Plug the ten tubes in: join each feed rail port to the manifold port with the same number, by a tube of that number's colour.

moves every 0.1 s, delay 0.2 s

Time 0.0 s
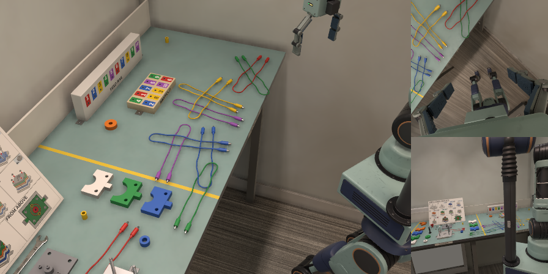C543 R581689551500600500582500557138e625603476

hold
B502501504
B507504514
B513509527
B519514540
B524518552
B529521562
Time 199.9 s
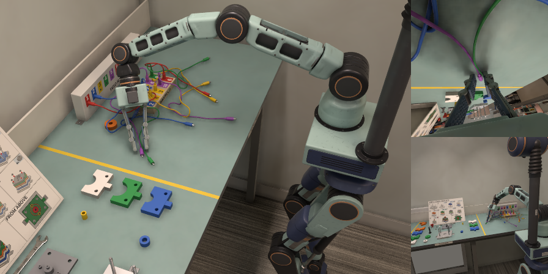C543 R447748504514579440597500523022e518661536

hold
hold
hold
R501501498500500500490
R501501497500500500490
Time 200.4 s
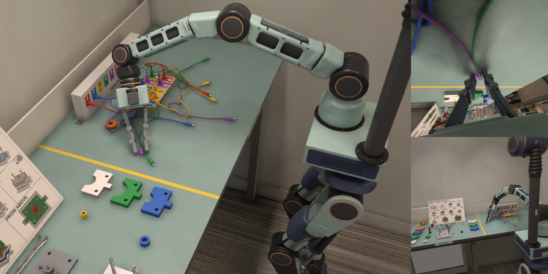C543 R447748503514579440597500523022e519661536

R500500498500499499479
hold
R500500500500500500500
hold
hold
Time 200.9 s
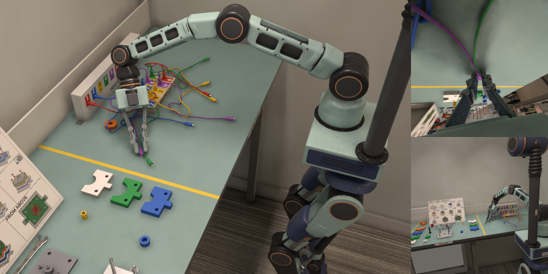C543 R447748502515579440597500524012e518661536

hold
hold
R500502500
hold
hold
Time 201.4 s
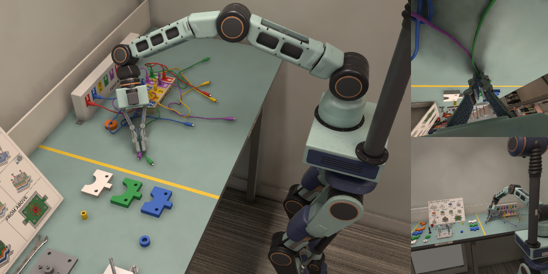C543 R447747502514579440597500523003e519661536

hold
R500502500500500500519
hold
hold
hold
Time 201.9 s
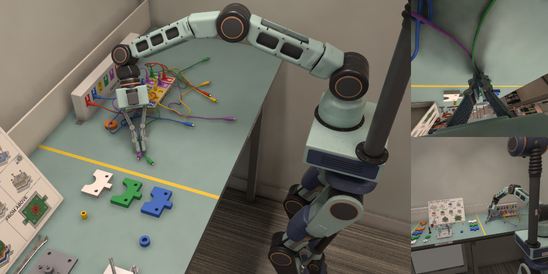C543 R447747502514579440597500523008e519661536

hold
R501498500500501500500
R501495500501503500526
R501490500501510500500e511477505
R501487500501517500500e518466507
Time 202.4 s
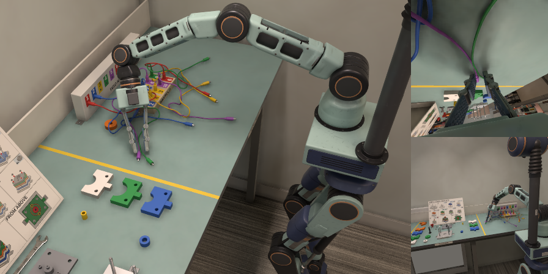C543 R447747502513579440598500522022e519659536

R502485500500521500500
R501487499499520500500
R499492499500514500500
R498497498500506500500
hold
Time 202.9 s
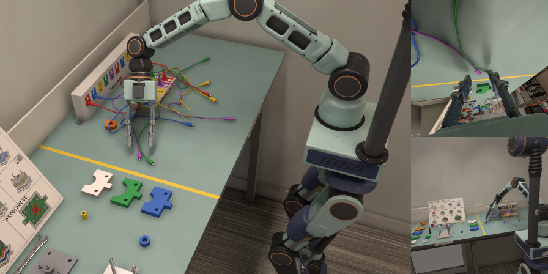C543 R448741502496579439600500493048e528644538

R499501499500500500500
hold
hold
R500500500500500500474
hold
hold
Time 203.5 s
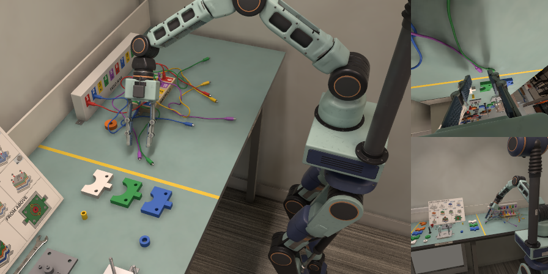C543 R447740501492579439599500487048e529642538

hold
hold
hold
R500500499500499500500
R499501496500496500500
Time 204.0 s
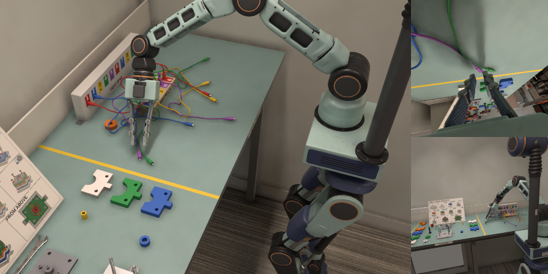C543 R447740501492579439599500487022e529642538

R498502492500490500500
R497505485500483500500
R497508482500479500500
R498511486500484500500
R499513494500492500500
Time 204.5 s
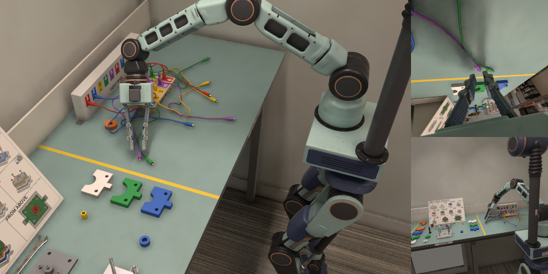C543 R446742496506579439599500511022e522652535

R500511499
R500508500
R497505499
R494502499
R493502499
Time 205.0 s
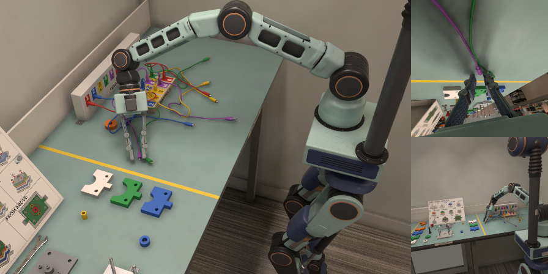C543 R446747494511579440598500518022e519657534

R493502499
R497502500
R500502502
R500502504
R499502506
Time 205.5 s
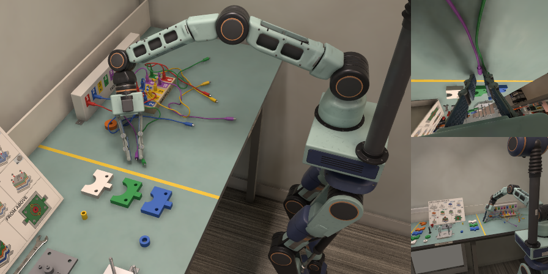C543 R444747494511579439598500518022e518660533

R498502509
R498502511
R499503510
R499504507
hold
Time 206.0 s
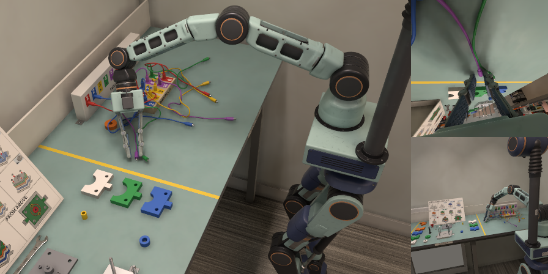C543 R443747497511579439598500518022e518662534

R499504503
hold
hold
R500504503501500500478
R500502503
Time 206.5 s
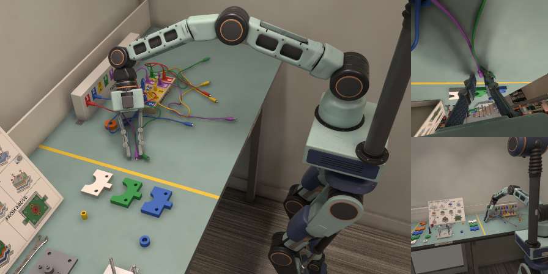C543 R443747498511578439598500518022e518662535

R499500502
hold
hold
hold
hold
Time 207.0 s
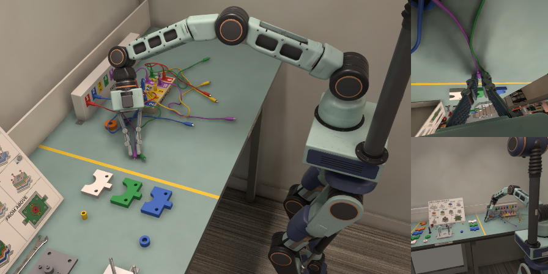C543 R443747498511579440598500518011e518662535

hold
R499499500
R497497500
R493498499
R490500498
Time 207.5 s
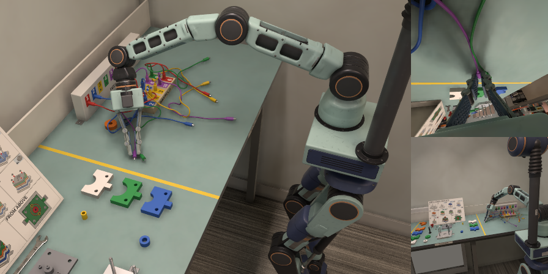C543 R442746498511579440598500518011e517662534

R492502498
R495503499
hold
hold
hold
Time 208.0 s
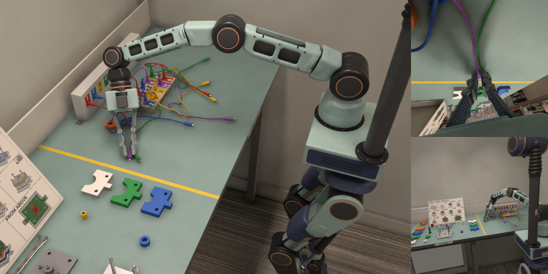C543 R439747498511579440598500518011e515668533

hold
R500500500500500500511
hold
hold
hold
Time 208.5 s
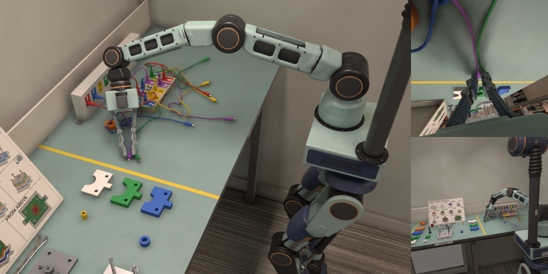C543 R439747498511579440598500518022e515668533

hold
hold
R500501500
R500504500
R500505499
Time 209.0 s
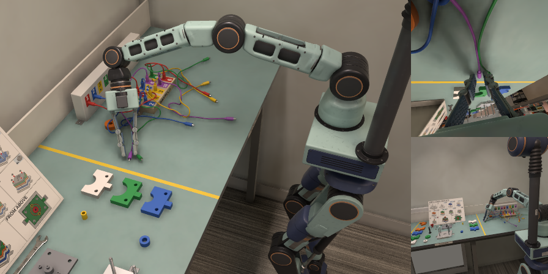C543 R439747498511579440598500518022e515668533

R500505499
hold
hold
hold
hold
hold
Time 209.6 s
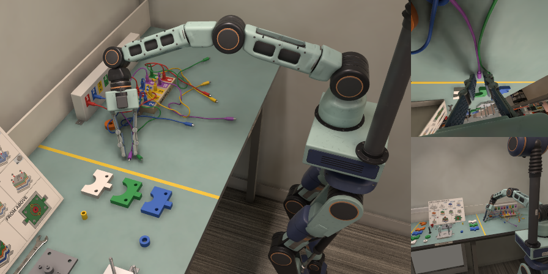C543 R439747498511579439598500518022e515668533

hold
hold
R500504501500508500500
R500504503500514500500
R501504503500511501500
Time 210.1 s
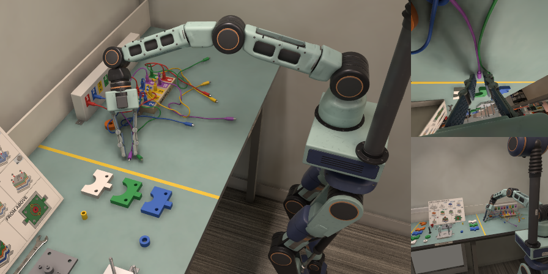C543 R439747498510579439599500516022e515668533

hold
hold
hold
hold
R500502500501500500478
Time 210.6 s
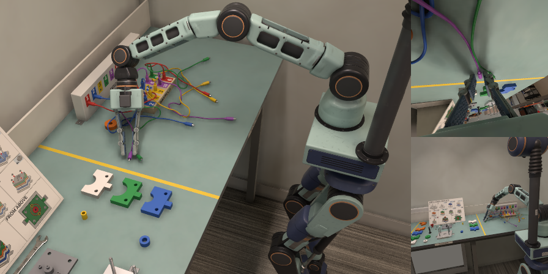C543 R439747499502578438600500504022e519660536

R500500500
hold
hold
hold
hold
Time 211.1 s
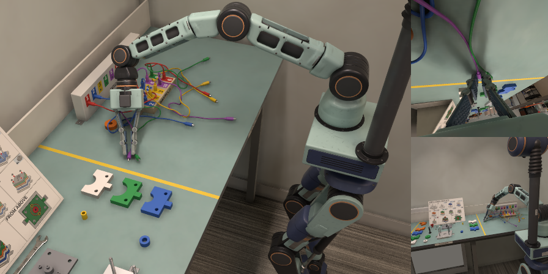C543 R439747499502579439600500503011e519659535

hold
hold
R500496500
R498491500
R491487498
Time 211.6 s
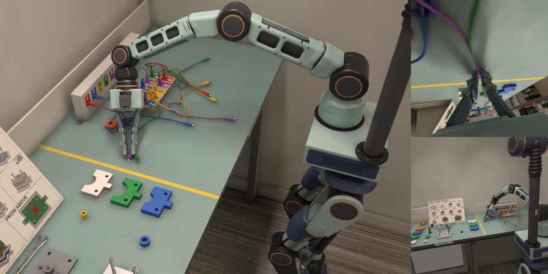C543 R439746499502579439600500503010e519659535

R484488497
R481499496
R482509496
R489513497
R496511499
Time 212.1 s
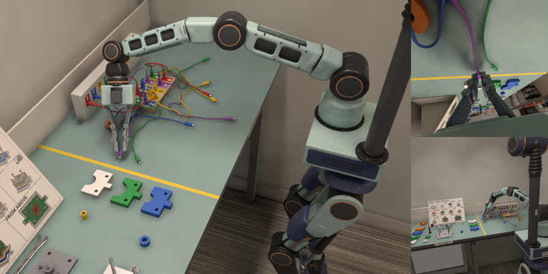C543 R431744497503579439600500504010e515669532

R499506500
hold
hold
R500500500500500500510
hold
hold
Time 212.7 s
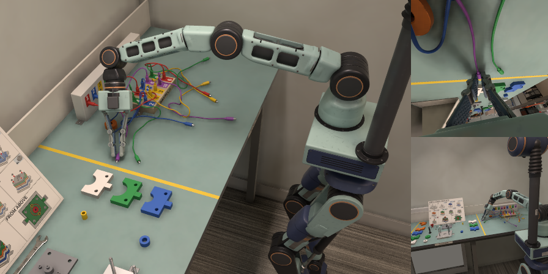C543 R430747497502579439600500503010e514672532

hold
hold
R500501500
R500502501
R500503501
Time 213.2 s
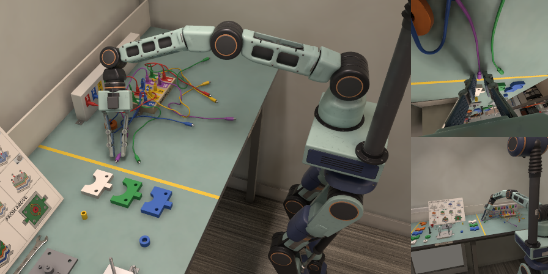C543 R430747497502579439600500503021e514672532

R500503501
hold
hold
R500501500500507500490
R500500500500514500490
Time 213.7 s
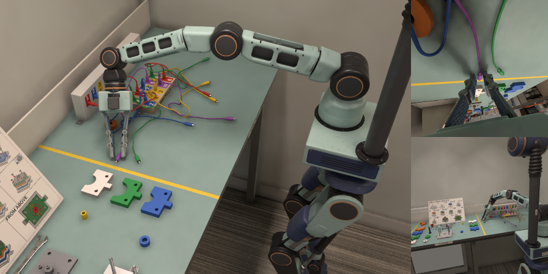C543 R430748497502579438600500503021e514673532

R501500501500511500480
hold
hold
hold
hold
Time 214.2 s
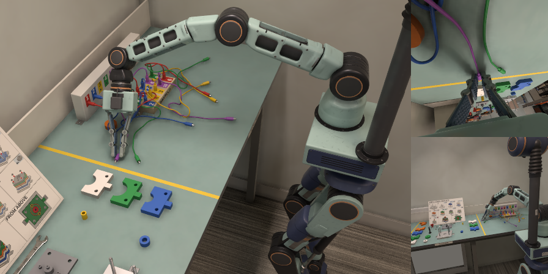C543 R430748497493579439599500490011e517663534

hold
R500494500
R501485500
R502471502501501500500
R504460505501503499500
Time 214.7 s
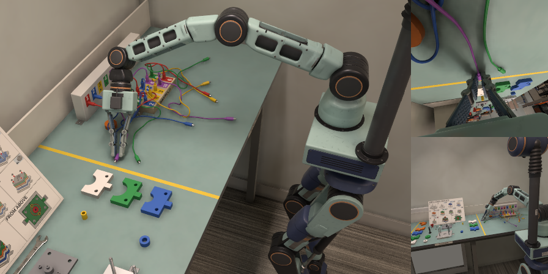C543 R430746497494579439599500490011e518661534

R506448508502506497500
R509443510503510496500
R511441512504515496500
R513442513504518495500
R513442515504520495500
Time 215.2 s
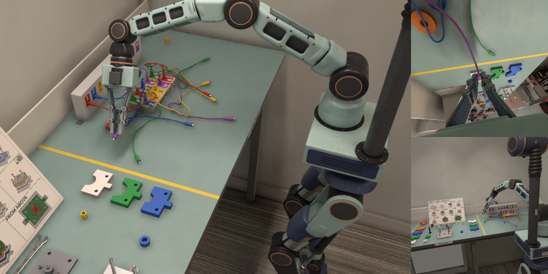C543 R434720501489581443597497477011e528641532

R514445517504520495500
R515447522503521496500
R517449528502521497500
R518456535502521497500
R519463541501521497500
